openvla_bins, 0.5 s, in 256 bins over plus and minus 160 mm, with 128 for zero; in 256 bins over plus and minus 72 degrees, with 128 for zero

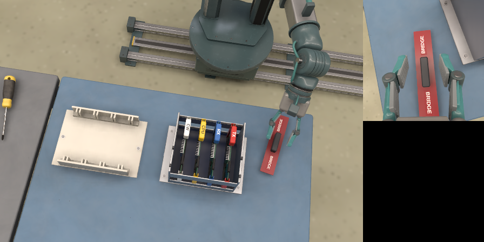R 280 46 1187, -26 87 42, -92 -35 15, 48. Base. Camera 1182, 4 -38 -92

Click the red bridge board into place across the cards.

128 130 134 128 126 127 128 128 128 128
